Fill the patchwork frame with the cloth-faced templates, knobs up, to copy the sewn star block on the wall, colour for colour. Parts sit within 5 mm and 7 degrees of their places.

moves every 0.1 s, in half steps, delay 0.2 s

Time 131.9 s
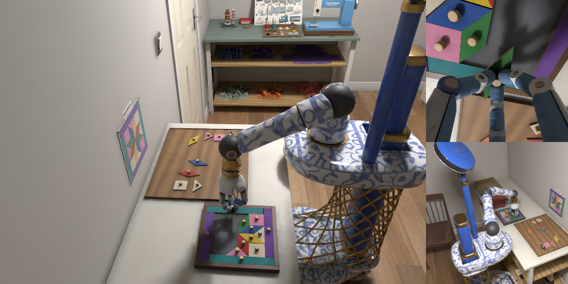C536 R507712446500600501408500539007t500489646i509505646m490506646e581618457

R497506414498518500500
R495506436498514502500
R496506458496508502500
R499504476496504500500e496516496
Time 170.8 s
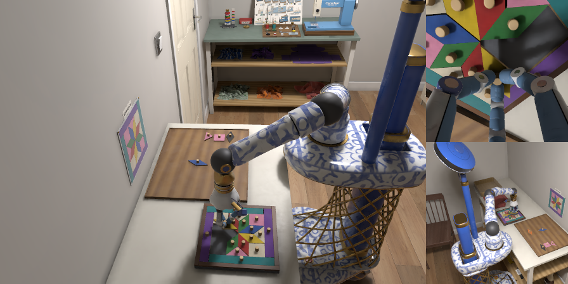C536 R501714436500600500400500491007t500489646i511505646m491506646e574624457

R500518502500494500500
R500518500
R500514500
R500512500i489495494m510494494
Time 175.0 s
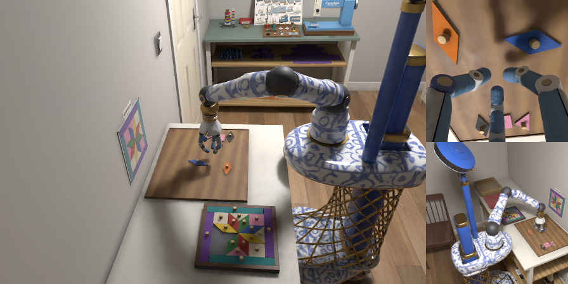C536 R489712537500600500435500576019t500483646i515509646m485509647e544616488

R487502621500532502500e451524574
R486504607502528502500e461524568
R489506582502522500500e470522555
R493506562500516500500e478520543
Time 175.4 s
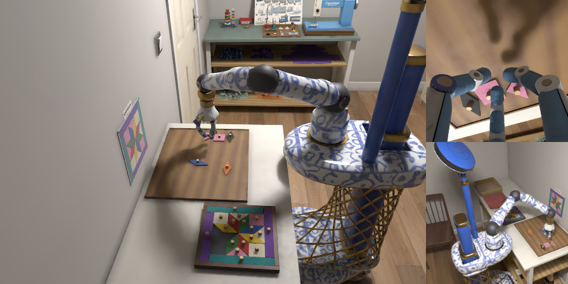C536 R487712560500600499453501588019t500483646i515509646m485509647e535620500

R496506540500510502500
R497504522500506502500
hold
hold
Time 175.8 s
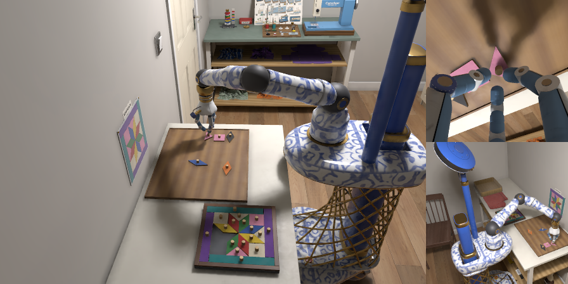C536 R485713573500600499463501593019t500483646i515509646m485509647e530624511

hold
R502512500
R502524502
R502530502
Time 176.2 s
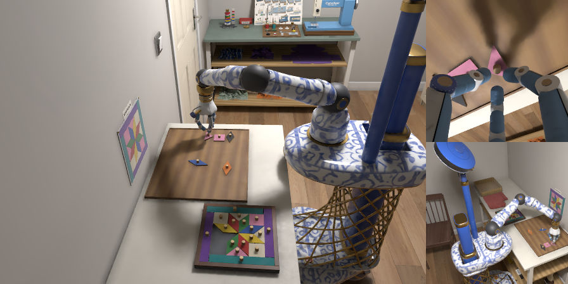C536 R485713573500600500463500593019t500483646i515509646m485509647e530624511

R500526500t500503500i498499500m503498500
R500520500t500505500i496498500m504497500
R500514500m504497500
Rt500505500i496497500m505497500
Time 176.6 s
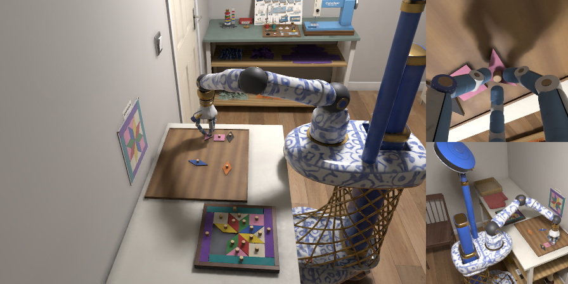C536 R485719573500600499463500593017t500484647i514508647m486508647e529626511

Rt500505500i496497500m505497500
Rt500501499i498499499m502499499
Rt500504497i494497496m506497496
Rt500507496i490494494m510494493
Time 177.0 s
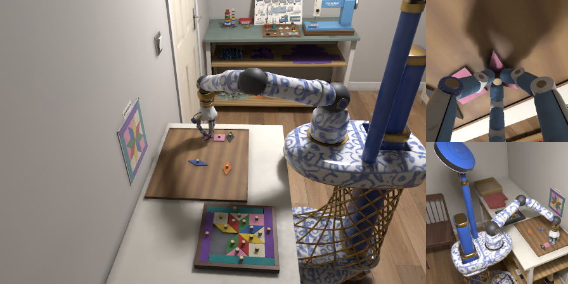C536 R485721573500600500463500593009t500488647i511507647m489506648e528627512

Rt500508496i489494494m511494493
hold
R500490500
R500480500
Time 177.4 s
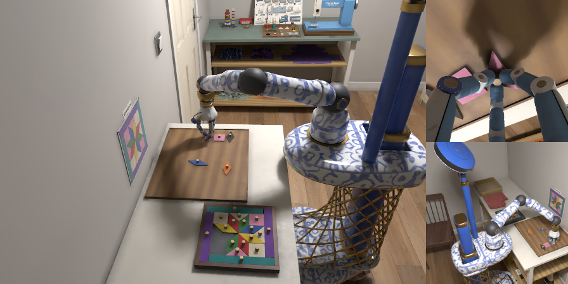C536 R485721573500600500463500593007t500489646i510506646m490505646e528627512

R500474498
R500470492
R503472470e513486471
R504478446
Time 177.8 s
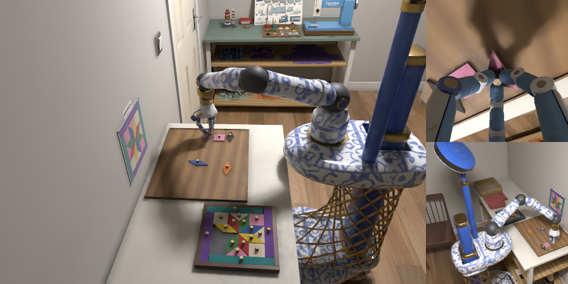C536 R485717572500600500463500593007t500489646i510506646m490505646e529625511

R505486414
R506490392
R509494374e546488412
R509498366e552494412
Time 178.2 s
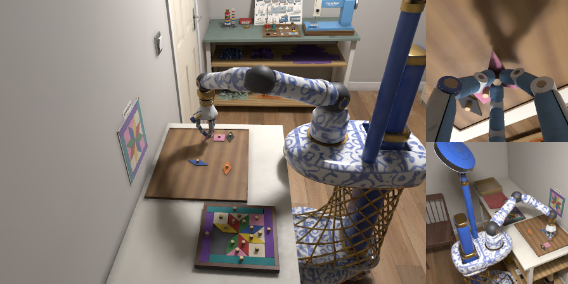C536 R486713559500600500463500593007t500489646i510506646m490505646e533621502

R508500364500498500500e557494418
R508500364e557496426
R510500363e557500432
R510502361e558502440
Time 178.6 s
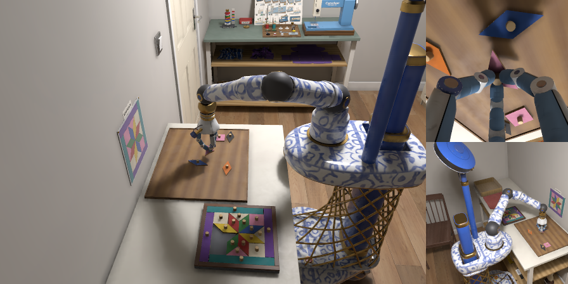C536 R488712531499600500462499593007t500489646i510506646m490505646e544619484

R508500364e556504446
R508500364e552510450
R508500364500498498500e548514456
R508500364e544518460
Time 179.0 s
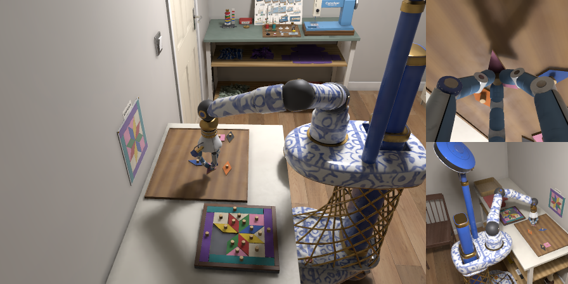C536 R489712502500600500463499593007t500489646i510506646m490505646e556620470

R508500364498498500500e541520464
R508500364e533520471
R510500363e529522475
R509500366e521530477
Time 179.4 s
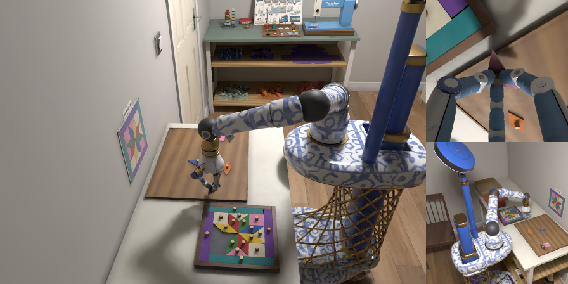C536 R491712472500600501461499592007t500489646i510506646m490505646e566624461

R509502376
R508504392
R507506416
R503506436498498500500
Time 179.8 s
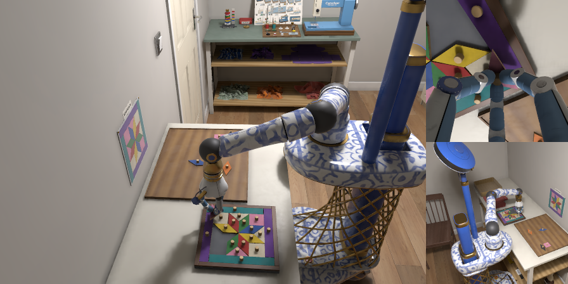C536 R493713442500600501461499592007t500489646i510506646m490505646e570631456

R500506460
R499504478
R500502492t500508496m509494495
hold
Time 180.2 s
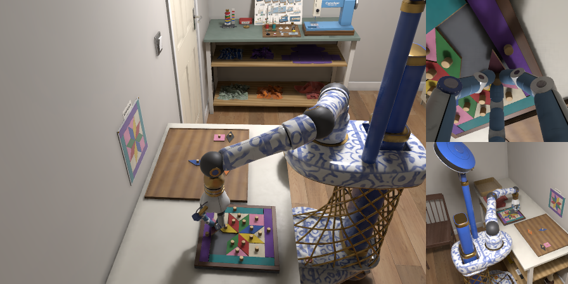C536 R493714433500600501461499592007t500489646i510506646m490505646e569634455

hold
hold
hold
R502506500
R502514500
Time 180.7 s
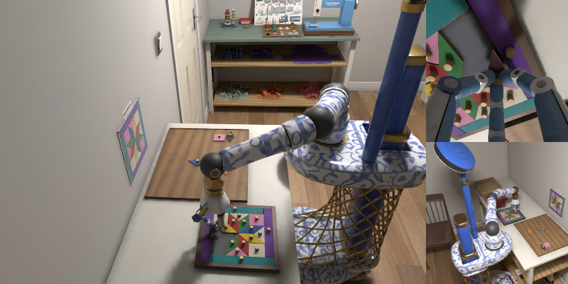C536 R493714432500600500461500592007t500489646i510506646m490505646e569634455

R500518500
R498516500e502516496
R500514500
R500512500
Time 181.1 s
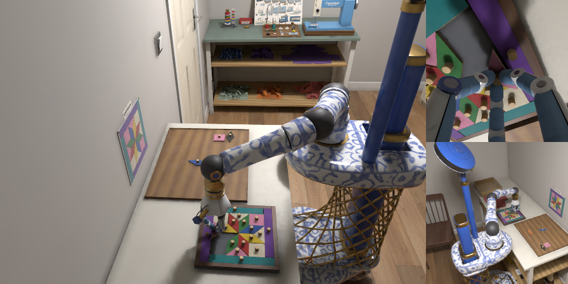C536 R493717432500600500461500592007t500489646i510506646m490505646e569637455

R500510502
R498506502
hold
R498500500
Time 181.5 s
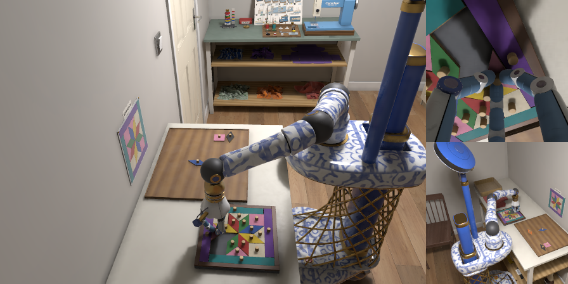C536 R493719432500600500461500592007t500489646i510506646m490505646e569638455

hold
hold
hold
R500500500t500504498i495497497m505497497
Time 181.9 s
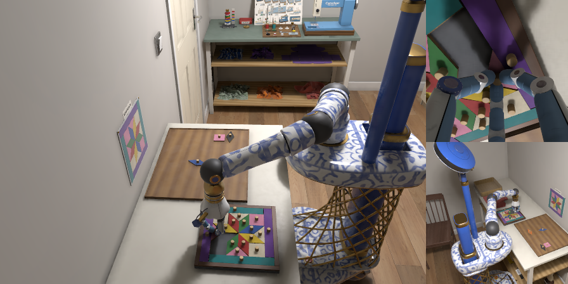C536 R493720432500600500461500592008t500488646i511506646m490505647e569638455

Rt500501500i499500500m501500500
Rt500499500i501500500m499500500
Rt500498500i501501500m499501500
Rt500498500i502501500m498501500
R500498500t500497500i502501500m498501500
R500490502i503502500m497501500
R500480502t500498500i502501500m497502500
R500474504t500498500
R498472508500496500500
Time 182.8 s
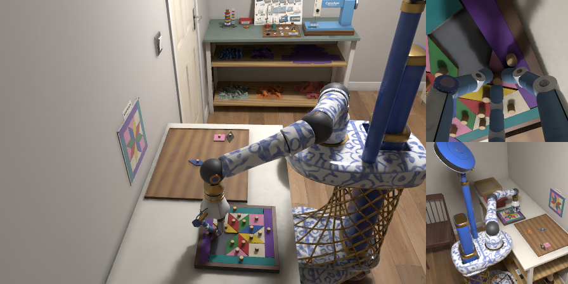C536 R493718432500600500461500592016t500484647i514508647m486507647e569637455

R493474528500488500500
R488478553500478500500
R483486581500466500500
R478492603500456500500e487468519
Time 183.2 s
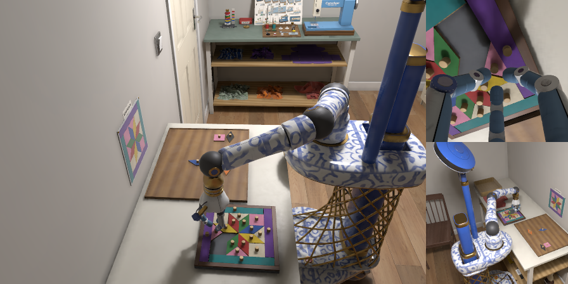C536 R492714435500600500457500590018t500483647i514508647m485508647e569634456

R475496619502450500500e479470523
R473496629502446500500e469470531
R473498631502444500500e461470538
R473498631502444500500e458472544
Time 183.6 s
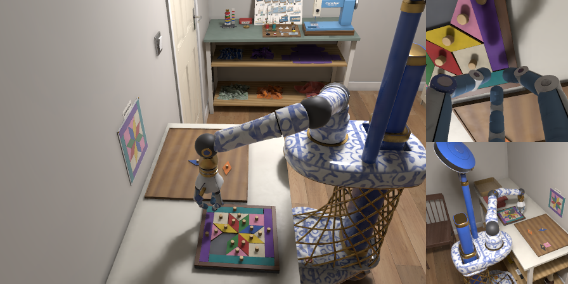C536 R488712459500600500429500570019t500483647i514508647m485509647e565625462

R473500629502444500500e454474548
R473500631502444500500e450480552
R473498631502444500500e448484556
R473500629502444500500e448488562
